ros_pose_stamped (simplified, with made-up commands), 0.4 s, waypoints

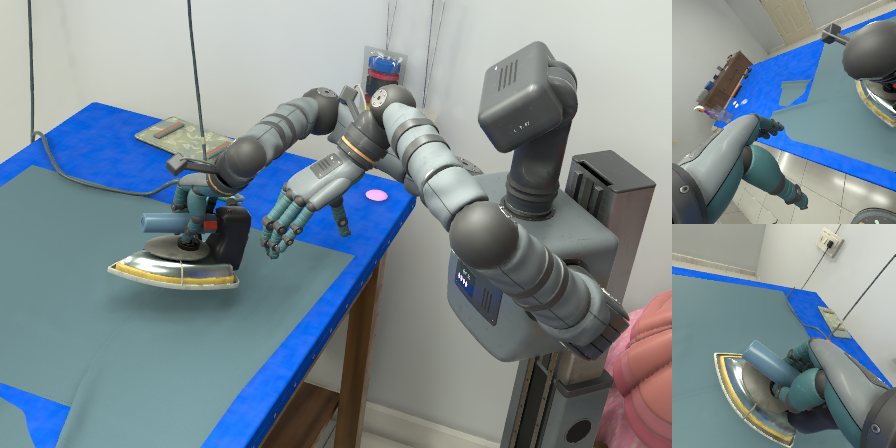R 470 -351 143, 22 0 -98, 6 -100 1, 7, tips 16 34 123, 22 59 125, 5 55 123, -13 55 121, -29 63 109. L 376 -76 289, 0 0 -100, -100 0 0, 96, tips 15 12 123, 21 -106 124, 4 -106 125, -13 -107 122, -28 -104 102. Camera 893 1024 1067, -39 -76 -53, -91 40 9
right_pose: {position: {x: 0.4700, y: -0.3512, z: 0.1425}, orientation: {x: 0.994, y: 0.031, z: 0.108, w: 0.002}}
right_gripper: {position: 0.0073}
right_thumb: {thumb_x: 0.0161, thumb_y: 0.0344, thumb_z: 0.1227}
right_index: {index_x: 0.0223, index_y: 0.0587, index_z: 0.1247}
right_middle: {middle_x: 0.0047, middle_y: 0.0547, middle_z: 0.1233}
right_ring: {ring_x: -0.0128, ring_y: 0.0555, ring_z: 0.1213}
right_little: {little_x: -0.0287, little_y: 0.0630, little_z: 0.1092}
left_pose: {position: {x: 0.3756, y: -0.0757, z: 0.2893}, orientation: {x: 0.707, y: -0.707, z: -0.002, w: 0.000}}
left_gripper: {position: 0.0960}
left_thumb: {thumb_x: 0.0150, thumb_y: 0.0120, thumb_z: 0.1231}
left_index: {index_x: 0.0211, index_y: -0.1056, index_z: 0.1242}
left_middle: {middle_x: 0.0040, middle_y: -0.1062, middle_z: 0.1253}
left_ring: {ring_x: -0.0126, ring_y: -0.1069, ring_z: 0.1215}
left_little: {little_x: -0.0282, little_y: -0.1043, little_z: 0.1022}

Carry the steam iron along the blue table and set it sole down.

right_pose: {position: {x: 0.4025, y: -0.4062, z: 0.1516}, orientation: {x: 0.991, y: 0.076, z: 0.106, w: -0.001}}
right_gripper: {position: 0.0000}
right_thumb: {thumb_x: 0.0191, thumb_y: 0.0606, thumb_z: 0.1105}
right_index: {index_x: 0.0205, index_y: 0.0428, index_z: 0.1185}
right_middle: {middle_x: 0.0048, middle_y: 0.0516, middle_z: 0.1216}
right_ring: {ring_x: -0.0121, ring_y: 0.0534, ring_z: 0.1201}
right_little: {little_x: -0.0272, little_y: 0.0587, little_z: 0.1085}
left_pose: {position: {x: 0.3750, y: -0.0751, z: 0.2897}, orientation: {x: 0.707, y: -0.707, z: -0.002, w: 0.000}}
